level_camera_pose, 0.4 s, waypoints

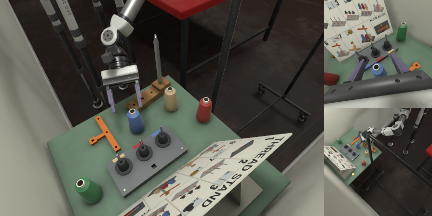R -139 460 372, 18 52 -83, -98 0 -21, 72. Base. Camera 1379, -5 79 62, 100 7 0
R465615343518552417402500479072 B500500500

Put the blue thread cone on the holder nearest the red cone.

R467619350514553416401500484072
